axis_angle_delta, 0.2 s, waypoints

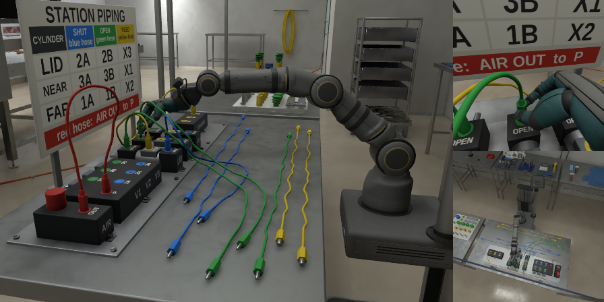R 735 151 80, 40 60 -69, 85 -52 5, 2, tips 14 30 104, 13 50 106, 5 38 53. Base. Camera 296 1127 357, 20 -93 -31, -98 -21 0

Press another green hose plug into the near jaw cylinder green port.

position: 0.0 0.0 -0.3; rotation: -0.56 -0.83 0.00 1.4; gripper: 0.0; thumb: 0.1 2.5 -1.2; index: 0.5 -2.6 -1.3; middle: 0.0 0.0 0.0
